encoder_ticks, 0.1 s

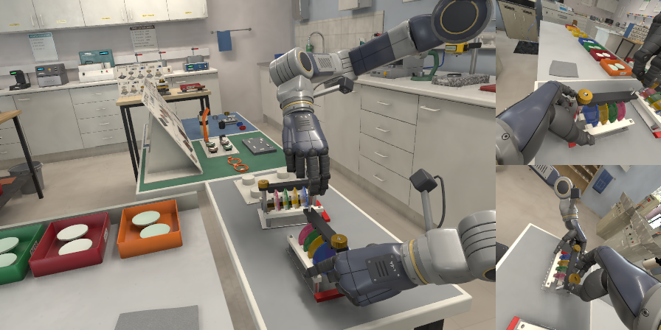R joints 51 69 -85 93 94 -67 -41, 464 -115 1001, -1 1 -100, 21 98 1, 17, tips 15 29 125, 24 60 126, 6 60 125, -10 42 56, -22 42 51. L joints 71 15 -94 93 44 -38 27, 476 -4 897, 1 -76 -65, -100 0 -1, 61, tips 16 5 125, 16 -98 126, 6 -45 63, -11 -43 56, -22 -42 51. Torso joints 658. Base. Camera 712 428 1274, -21 -91 -35, -96 25 -8
2625,2836,1081,3110,3114,1286,1582,17,15,29,125,24,60,126,6,60,125,-10,42,56,-22,42,51,2851,2213,980,3108,2551,1613,2357,61,16,5,125,16,-98,126,6,-45,63,-11,-43,56,-22,-42,51,658,0,0,2048

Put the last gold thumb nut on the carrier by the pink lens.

2601,2825,1083,3043,3154,1255,1461,2,16,44,121,22,52,123,5,55,122,-10,41,57,-21,41,51,2850,2206,981,3109,2541,1610,2366,46,21,-29,125,16,-61,127,6,-45,63,-11,-43,56,-22,-42,50,658,0,0,2048
